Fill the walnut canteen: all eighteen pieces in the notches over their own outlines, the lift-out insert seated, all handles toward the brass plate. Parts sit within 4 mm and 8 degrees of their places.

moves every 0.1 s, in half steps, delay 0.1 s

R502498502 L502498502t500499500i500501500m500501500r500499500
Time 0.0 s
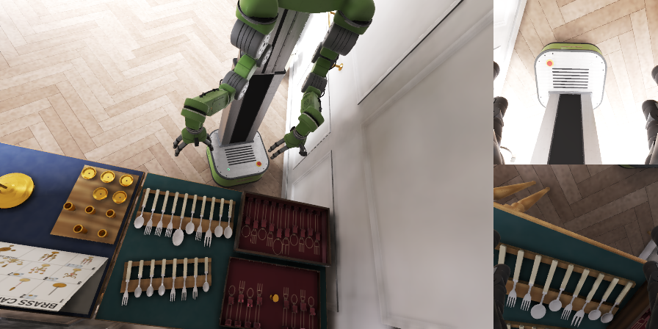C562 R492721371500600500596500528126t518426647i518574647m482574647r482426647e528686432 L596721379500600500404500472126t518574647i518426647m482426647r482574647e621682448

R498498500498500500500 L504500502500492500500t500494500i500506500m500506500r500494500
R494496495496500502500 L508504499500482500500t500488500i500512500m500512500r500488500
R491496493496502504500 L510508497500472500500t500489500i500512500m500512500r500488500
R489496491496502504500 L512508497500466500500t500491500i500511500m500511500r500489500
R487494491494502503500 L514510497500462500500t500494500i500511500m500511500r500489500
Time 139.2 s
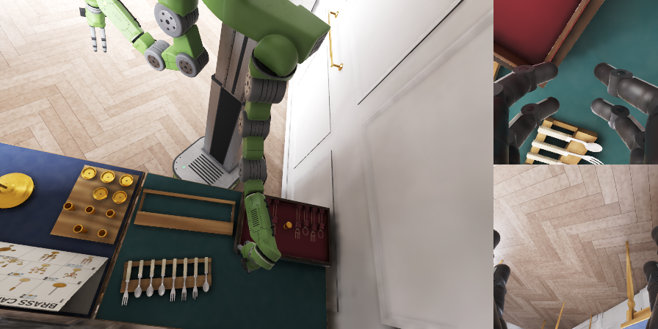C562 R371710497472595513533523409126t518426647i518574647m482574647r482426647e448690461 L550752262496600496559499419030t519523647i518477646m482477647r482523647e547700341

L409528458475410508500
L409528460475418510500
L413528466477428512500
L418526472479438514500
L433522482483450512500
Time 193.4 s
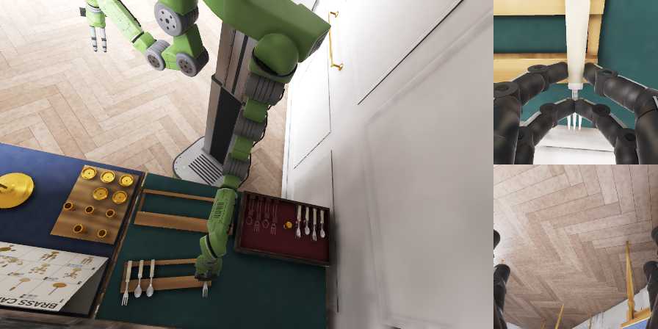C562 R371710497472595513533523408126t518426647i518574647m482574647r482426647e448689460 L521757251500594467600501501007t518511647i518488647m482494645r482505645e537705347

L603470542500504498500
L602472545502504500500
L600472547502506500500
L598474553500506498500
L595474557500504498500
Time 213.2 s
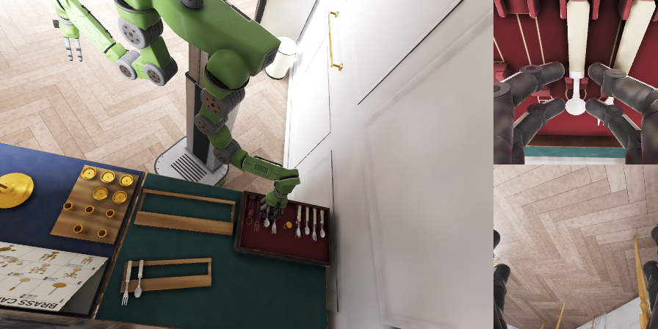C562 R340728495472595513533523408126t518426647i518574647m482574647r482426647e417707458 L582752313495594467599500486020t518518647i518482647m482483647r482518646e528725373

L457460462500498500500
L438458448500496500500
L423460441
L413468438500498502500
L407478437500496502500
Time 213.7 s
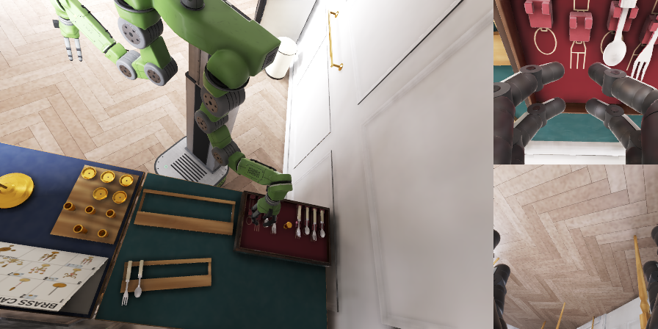C562 R340728495472595513533523408126t518426647i518574647m482574647r482426647e417707458 L566743299496594467599500488020t518518647i518482647m482483647r482518646e526724369

L403486437
L403494439500496502500
L403498441498496502500
L401504443498496502500
L399508445500496500500
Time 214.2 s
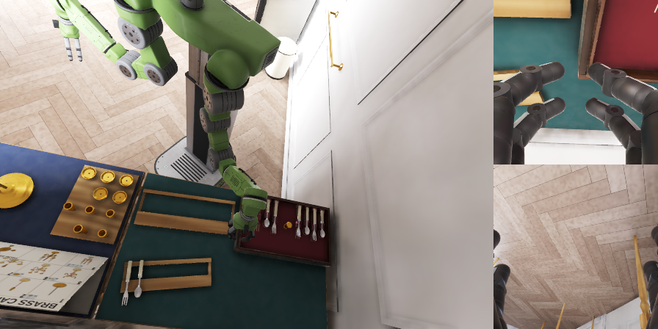C562 R340728495472595513533523408126t518426647i518574647m482574647r482426647e417707458 L543741284498594467600500492020t518518647i518482647m482483647r482518646e522724365

L399512445500496500500
L400516447498496502500
L400518449498496502500
L398520451500496502500
L398522451500496502500
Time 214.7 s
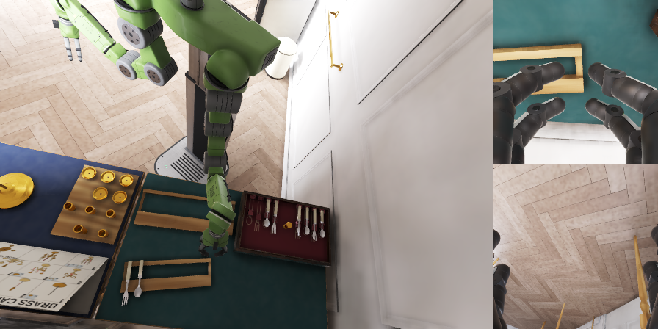C562 R340728495472595513533523408126t518426647i518574647m482574647r482426647e417707458 L514746269499595468600500497020t518518647i518482647m482483647r482518646e514725355

L400524453498496502500
L400524455498496502500
L398526455498496502500
L398528457498496502500
L397530458498496502500
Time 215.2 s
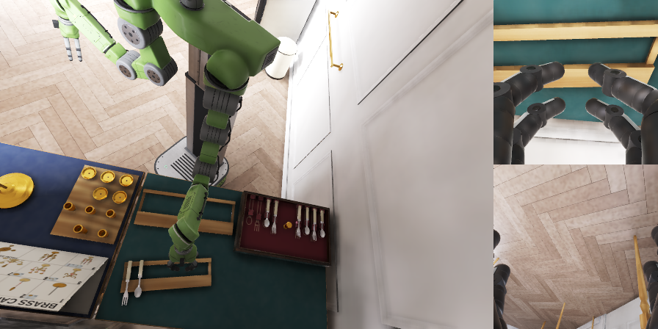C562 R340728495472595513533523408126t518426647i518574647m482574647r482426647e417707458 L487752256501595468600500501020t518518647i518482647m482483647r482518646e504722345

L397530460500496502500
L397530462
L403528467498498502500
L410524474498498502500
L425520481498496502500
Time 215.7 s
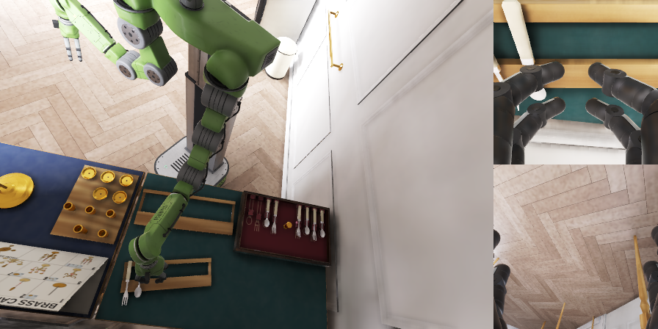C562 R340728495472595513533523408126t518426647i518574647m482574647r482426647e417707458 L463760247502595468600500504020t518518647i518482647m482483647r482518646e494717337

L443514487
L465510493
L486504497
hold
hold
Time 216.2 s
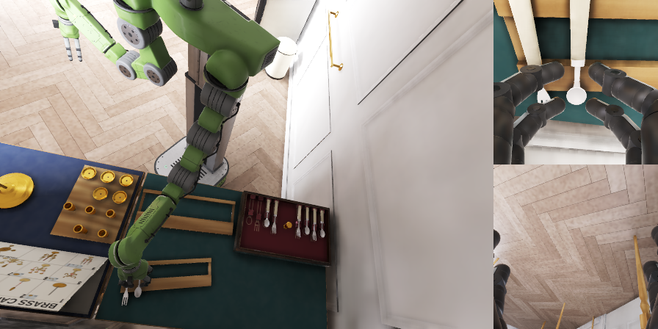C562 R340728495472595513533523408126t518426647i518574647m482574647r482426647e417707458 L452763244502595467600500505020t518518647i518482647m482483647r482518646e487712333

hold
hold
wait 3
L504512502500498500500
L504526502
L504528502
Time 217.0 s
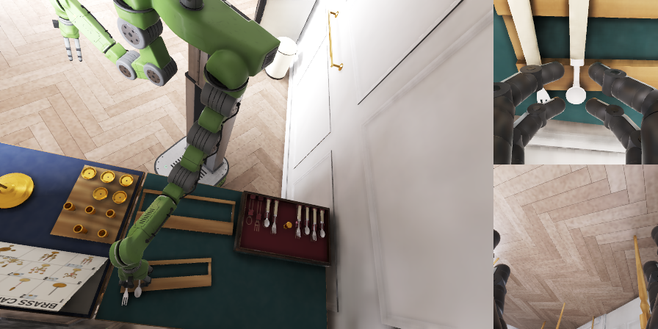C562 R340728495472595513533523408126t518426647i518574647m482574647r482426647e417707458 L453764244502595467600500506020t518518647i518482647m482483647r482518646e487712333

L502520500
hold
L502502502
hold
hold
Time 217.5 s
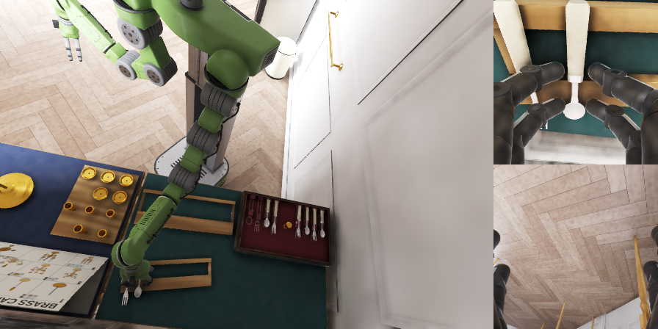C562 R340728495472595513533523408126t518426647i518574647m482574647r482426647e417707458 L453768244502595467600500506020t518518647i518482647m482483647r482518646e487713334

Lt500496499i500503500m500503500r500498500
Lt500494499i500505500m500505500r500496500
Lt500495500
Lt500496500i500505500m500505500r500496500
L502498500t500501500i500501500m500505500r500496500
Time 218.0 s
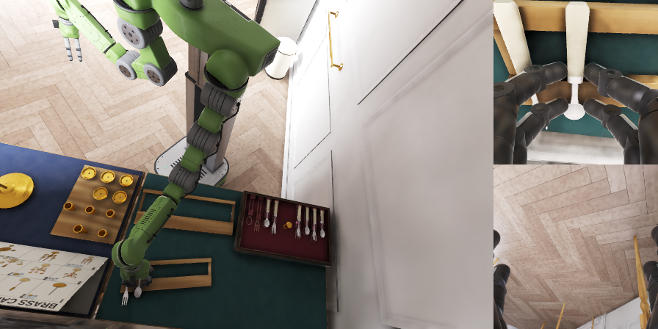C562 R340728495472595513533523408126t518426647i518574647m482574647r482426647e417707458 L453768244502595467600500506011t518513647i518486647m482487647r482515646e487713334

Lm500505500r500496500
Lm500505500r500496500
Lm500505500r500496500
Lm500504500r500496500
Lr500496500
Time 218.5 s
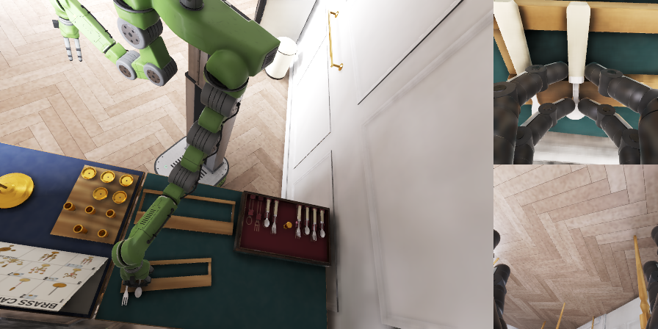C562 R340728495472595513533523408126t518426647i518574647m482574647r482426647e417707458 L453768244502595467600500506012t518514646i518486647m482493647r482510646e487713333

Lr500495500
Lt500496499i500507498m500507497r500494498
Lt500491497i500514495m500514493r500488494
Lt500488495i500518492m500519490r500484491
hold
L502488500t500489495
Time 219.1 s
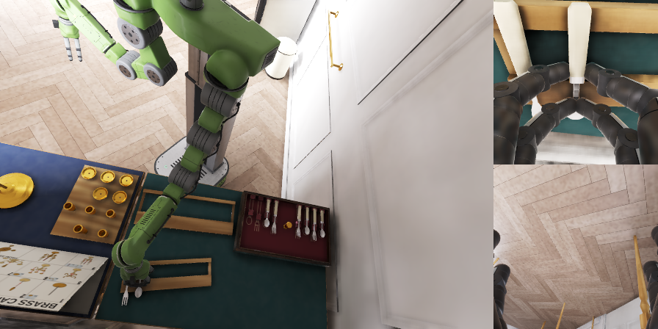C562 R340728495472595513533523408126t518426647i518574647m482574647r482426647e417707458 L453768244502595467600500506008t518513646i518489646m482495646r482506646e487713333

L506478501i500516493
L526474500
L552476503500502502500
L578476507502504504500
L595472515
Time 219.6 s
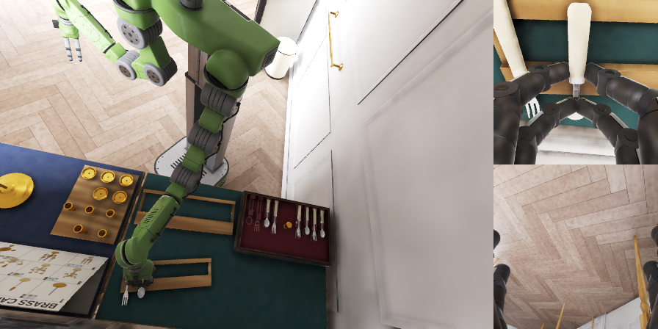C562 R340728495472595513533523408126t518426647i518574647m482574647r482426647e417707458 L460763245500594467600501505008t518513646i518489646m482496646r482506646e493715336

L604470526502502504500
L607472536502504504500
L607474542502504504500
L604476546502504502500
L602478549502504502500
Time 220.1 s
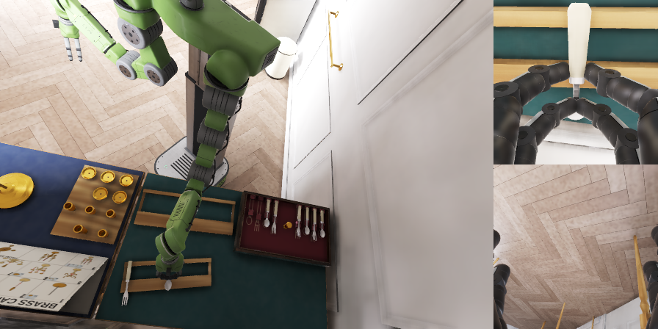C562 R340728495472595513533523408126t518426647i518574647m482574647r482426647e417707458 L486756253495594468600506502008t518513646i518489646m482496646r482506646e506723346

L602480553502504504500
L601482557502504504500
L601484559502504504500
L599484561504504504500
L597486563504504504500
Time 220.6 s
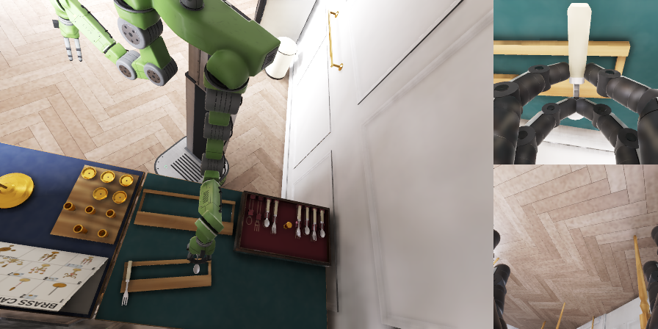C562 R340728495472595513533523408126t518426647i518574647m482574647r482426647e417707458 L511751268490594468599510497008t518513646i518489646m482496646r482506646e515727358

L596488565502504504500e525510534
L596490567501506506500
L594490569
L592490571502504504500
L592494573502504504500
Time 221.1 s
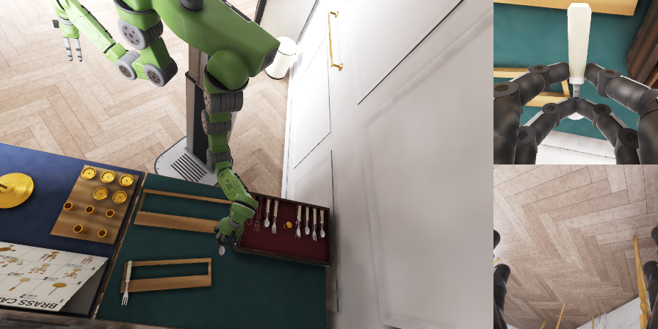C562 R340728495472595513533523408126t518426647i518574647m482574647r482426647e417708458 L535748286484594469599514493008t518513646i518489646m482496646r482506646e521728368

L592496573502504504500
L589500576504504504500
L585504578504504504500
L574510573502504504500
L560516566502504502500
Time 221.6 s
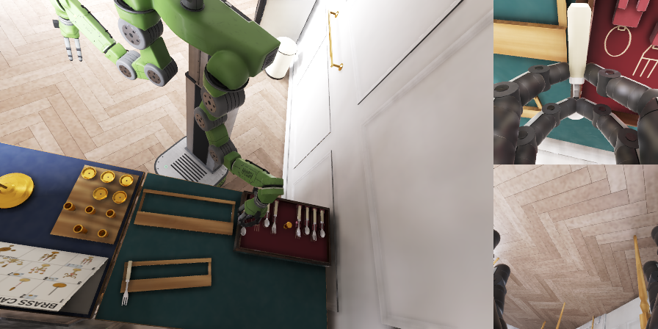C562 R340728495472595513533523408126t518426647i518574647m482574647r482426647e417708458 L557747306479593470598519490008t518513646i518489646m482496646r482506646e523724374

L541524554502504502500
L523526538
L508518521
Le491476507
hold
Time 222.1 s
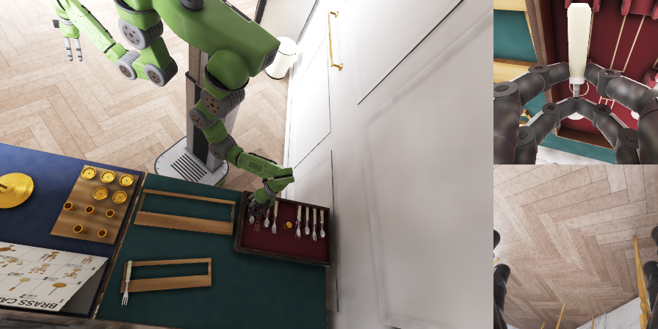C562 R340728495472595513533523408126t518426647i518574647m482574647r482426647e417708458 L564752316476592470597521488008t518513646i518489646m482496646r482506646e523723377

Le496474504
hold
hold
L500506502500500502500
L498514502498502502500
L498520502
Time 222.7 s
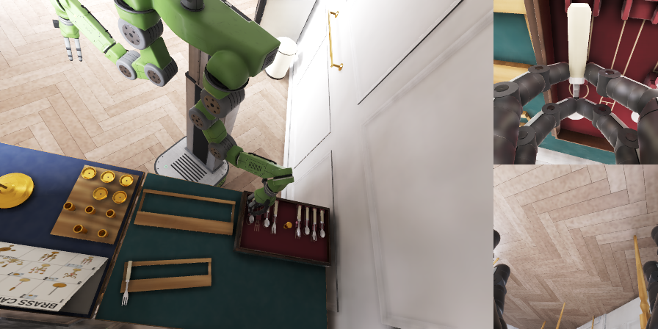C562 R340728495472595513533523408126t518426647i518574647m482574647r482426647e417708458 L564753316476592470597521487008t518513646i518489646m482496646r482506646e522724377

L500520500e495506506
L500512500e496500504
L500504500e500500502
Le498502502
hold
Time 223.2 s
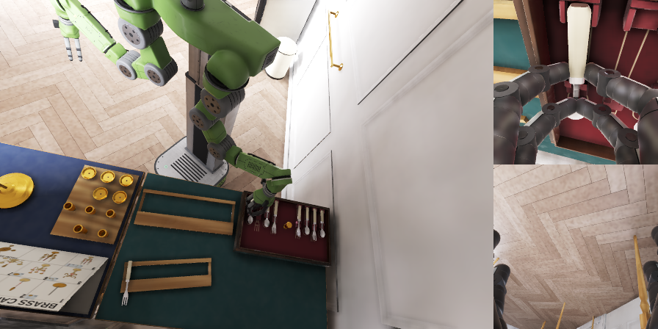C562 R340728495472595513533523408126t518426647i518574647m482574647r482426647e417708458 L564756316476592470597521487008t518513646i518489646m482496646r482506646e521725378

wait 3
Lt500494498i500508497m500509496r500492496
Lt500499500i500501500m500501500r500499500
Lt500501500i500499500m500499500r500501500
Lt500502500i500499500m500498500r500501500
Lt500502499i500498499m500498499r500502499
Lt500503500i500498500m500498500r500502500
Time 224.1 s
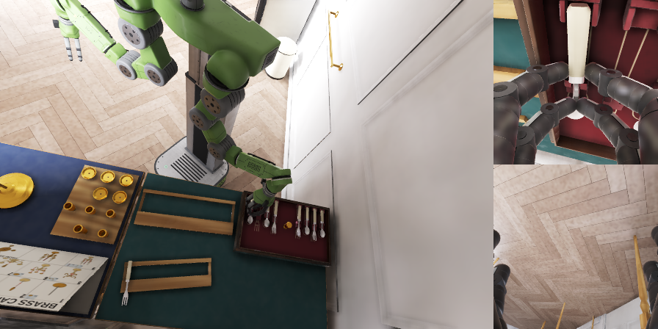C562 R340728495472595513533523408126t518426647i518574647m482574647r482426647e417708458 L564756316476592470597521487011t518514646i518487647m482494647r482508647e521725378

Lt500505500i500495500m500491500r500509500
Lt500504500i500496500m500490500
Lt500501500i500498500m500491500
Lt500499500i500499500
L502494500
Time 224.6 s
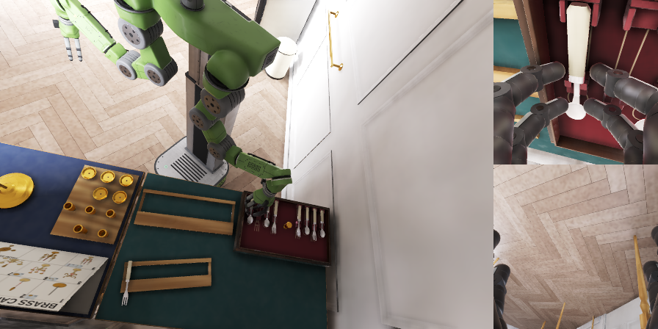C562 R340728495472595513533523408126t518426647i518574647m482574647r482426647e417708458 L564756316476592470597521487020t518519646i518482646m482484647r482517646e521725378

L506482501
L501470490
L489464471500498500500
L471462449500498498500
L456460434500498496500
